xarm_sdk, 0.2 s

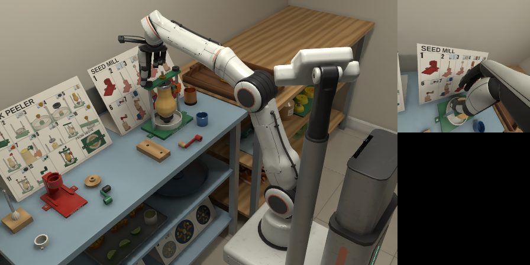R 740 -55 246, 9 10 -99, 75 -66 0, 45, tips 34 29 178, 33 95 178, 9 96 178, -14 57 93, -30 55 84. Base. Camera -324 853 985, 53 -60 -59, -77 -64 -4
arm.set_servo_cartesian([739.7, -55.3, 246.4, 179.8, -7.6, 48.9])
arm.set_gripper_position(279)
arm.move_thumb(33.8, 29.5, 178.0)
arm.move_index(33.4, 95.3, 177.9)
arm.move_middle(8.7, 95.6, 177.7)
arm.move_ring(-13.8, 57.1, 93.5)
arm.move_little(-29.9, 55.2, 84.2)
base.move(0.0, 0.0, 0.0)

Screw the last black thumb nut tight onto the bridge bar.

arm.set_servo_cartesian([726.6, -70.4, 246.3, 179.3, -7.4, 49.3])
arm.set_gripper_position(178)
arm.move_thumb(23.8, 46.5, 175.0)
arm.move_index(34.2, 94.6, 178.6)
arm.move_ring(-13.7, 57.4, 93.1)
arm.move_little(-29.4, 55.1, 84.2)
base.move(0.1, 0.0, 0.0)
